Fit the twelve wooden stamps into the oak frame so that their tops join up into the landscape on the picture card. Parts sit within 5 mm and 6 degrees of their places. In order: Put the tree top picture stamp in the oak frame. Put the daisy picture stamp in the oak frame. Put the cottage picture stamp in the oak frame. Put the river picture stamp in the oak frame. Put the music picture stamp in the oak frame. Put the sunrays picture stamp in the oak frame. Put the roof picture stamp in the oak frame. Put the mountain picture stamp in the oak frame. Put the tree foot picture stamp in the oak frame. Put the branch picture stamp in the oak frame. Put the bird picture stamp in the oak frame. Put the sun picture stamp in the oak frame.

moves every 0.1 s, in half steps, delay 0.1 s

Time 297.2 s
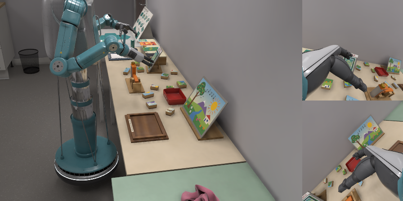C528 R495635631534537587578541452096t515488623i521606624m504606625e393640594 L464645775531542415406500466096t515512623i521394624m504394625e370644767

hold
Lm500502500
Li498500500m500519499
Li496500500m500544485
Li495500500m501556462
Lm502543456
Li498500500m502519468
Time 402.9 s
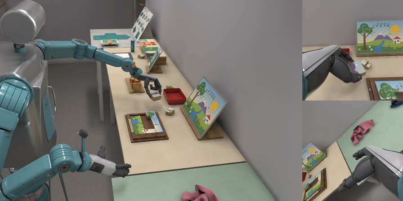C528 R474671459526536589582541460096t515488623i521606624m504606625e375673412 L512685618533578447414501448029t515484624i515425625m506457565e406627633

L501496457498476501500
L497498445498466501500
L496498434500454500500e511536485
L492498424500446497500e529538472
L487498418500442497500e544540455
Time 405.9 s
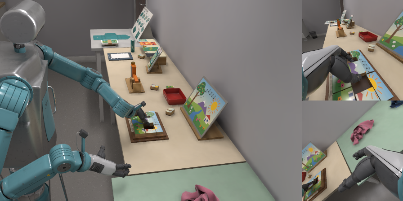C528 R474671459526536589582541460096t515488623i521606624m504606625e375673412 L501698569562577514521501402030t514484624i515425625m506455562e430652590

L500508500
L500510500
L500510500
L500510500
L500508500
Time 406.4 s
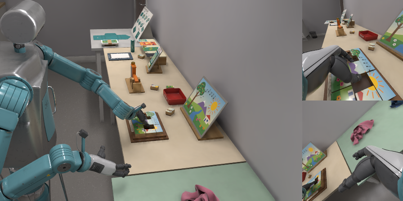C528 R474671459526537589582541460096t515488623i521606624m504606625e375673412 L501701570562577514521501402030t514484624i515425625m506455562e429653589

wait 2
Lt500490499i501511499
Lt500498500i500503500
Lt500501500i500499500
Lt500501500i500499500
Lt500502500i500498500
Lt500502500i500498500
Lt500504500i500497500
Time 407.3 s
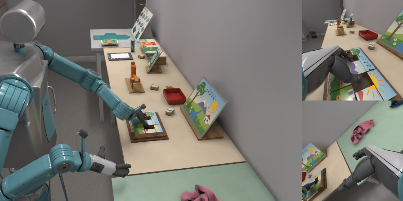C528 R474671459526536589582541460096t515488623i521606624m504606625e375673412 L501702570562577514521501402034t514487624i515422625m506455562e429654589

Lt500502500i500497500m500501502
Lm500501506
hold
L500496500m500500506
L500488500t501499500m500500506
L500474500500502500500i501499500
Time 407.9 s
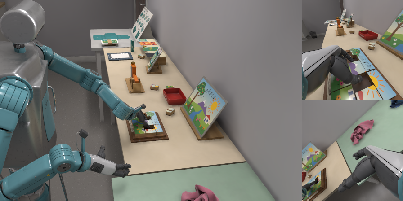C528 R474671459526536589582541460096t515488623i521606624m504606625e375673412 L501701569562577514521501402037t514489624i514419625m506456569e429654589

L501458502500506500500m500501504e507480522
L504448512500514500500t500499500i501500500e504472539
L510442527500532500500i500501500e490464571
L513442538500552503500e475456598
L513448545500562503500e457452611
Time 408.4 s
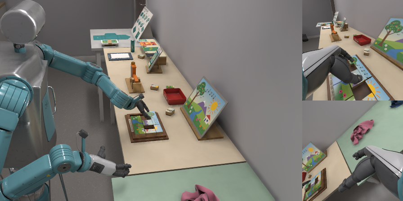C528 R474671459526536589582541460096t515488623i521606624m504606625e375673412 L503689573563577503503501400035t515488624i515419625m506457574e429648598

L511454546500566503500e446450609
L510458547500568503500e437448600
L507460547501568504500e431446588
L503460545501568502500e433444574
L501460542501566502500
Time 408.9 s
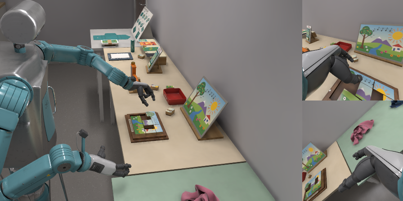C528 R474671459526536589582541460096t515488623i521606624m504606625e375673412 L505677584551580467445501417035t515488624i515419625m506457574e414634625

L498464541500564503500
L497464540500560503500
L494466536500554500500
L492468533500548500500
L490470530500544500500
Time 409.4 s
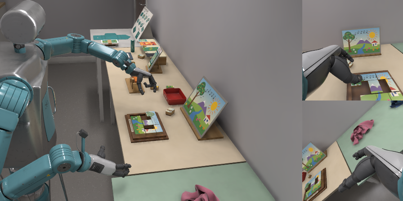C528 R474671459526536589582541460096t515488623i521606624m504606625e375673412 L502668593525581446409500458035t515488624i515419625m506457574e402621637

L487468527503542500500
L479466525503544500500
L470462524503548500500
L460462520500544500500
L456464515500538500500
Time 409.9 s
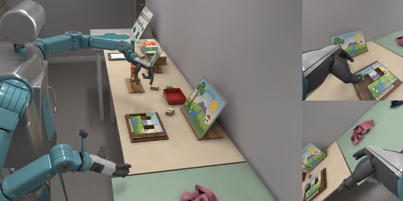C528 R474671459526536589582541460096t515488623i521606624m504606625e375673412 L496658600502582443400500497035t515488624i515419625m506457574e400618638

L458470511500526500500
L466480505500514500500
L481492501
hold
hold
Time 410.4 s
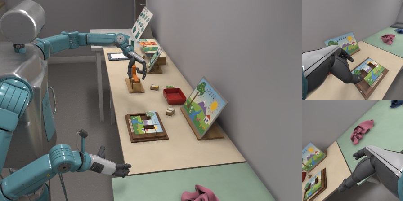C528 R474671459526536589582541460096t515488623i521606624m504606625e375673412 L487653602493582443401501514035t515488624i515419625m506457574e395617640

L502500499
B500503500
B501507500
B503513500
B504519500
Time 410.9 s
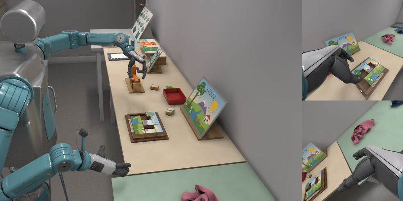C528 R474671461526536590582541460096t515488623i521606624m504606625e375673413 L487652603492582443401500514035t515488624i515419625m506457574e396617641

B504525499
B505531499
B507536500
B508541500
B508546500
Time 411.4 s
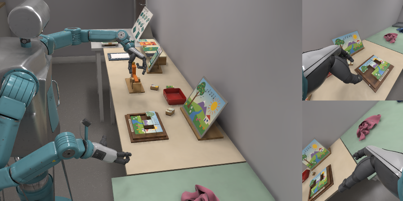C528 R473671478526536589582541460096t515488623i521606624m504606625e374673429 L487653620492582443401500514035t515488624i515419625m506457574e395617656

B509550499
B510554499
B511558499
B511561500
B511564500
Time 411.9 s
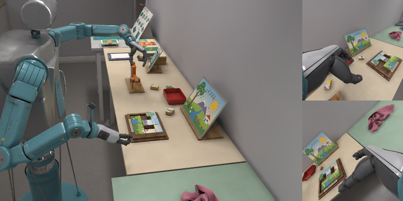C528 R472671509526536589581541459096t515488623i521606624m504606625e373673458 L486653651492582443401500514035t515488624i515419625m506457574e395617686

B512566499
B513568499
B513569500
B512569500
B512569499
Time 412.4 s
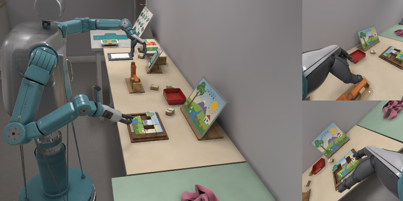C528 R471671547526536589581541459096t515488623i521606624m504606625e372673497 L486653690492582443401500514035t515488624i515419625m506457574e394617724

B513569499
B513568499
B512566499
B511564499
B511562500
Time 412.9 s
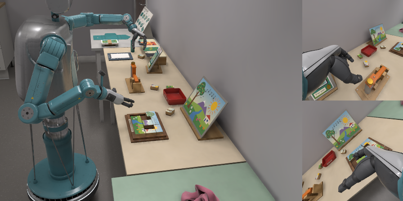C528 R470671586527537589581541459096t515488623i521606624m504606625e371673536 L485653728492582443401500514035t515488624i515419625m506457574e394617763

B511559500
B510555499
B510551499
B509547500
B508543500
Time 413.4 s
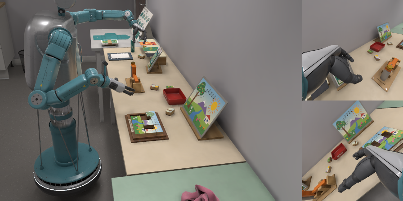C528 R470671618527536589581541459096t515488623i521606624m504606625e370673569 L485653760492582443401500515035t515488624i515419625m506457574e393617796

B506538500
B505532500
B505526499
B504521499
B503515500
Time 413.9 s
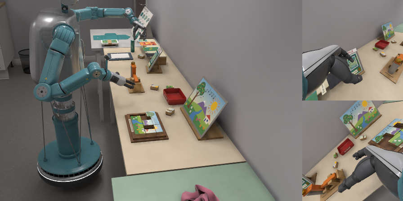C528 R469671636527537589581541459096t515488623i521606624m504606625e370673589 L484653779492582443401500515035t515488624i515419625m506457574e393617816

B502509500
hold
hold
hold
hold
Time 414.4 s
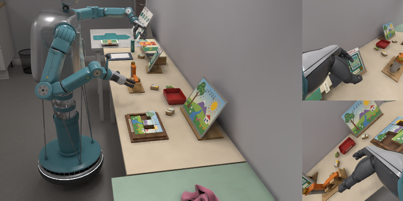C528 R469671639527536589581541459096t515488623i521606624m504606625e370673594 L484653782492582443401500515035t515488624i515419625m506457574e393617821

hold
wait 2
Rm500498500
Ri498500500m500481499
Ri496500500m500456485
Ri495500500m501444462
